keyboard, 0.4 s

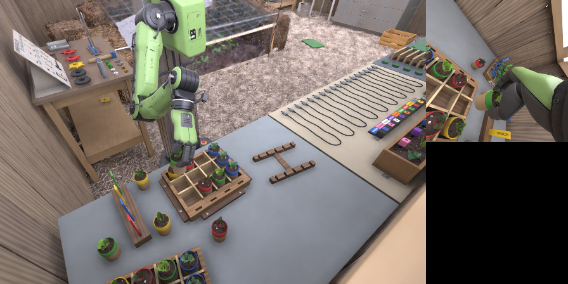R -110 479 435, -40 90 -18, 39 -1 -92, 40, tips 15 19 124, 24 74 126, 7 74 125, -10 42 57. Base. Camera 1485, -1 69 72, 100 2 0

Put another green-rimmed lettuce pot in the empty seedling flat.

> d50 f37 w79 q18 l1 x15
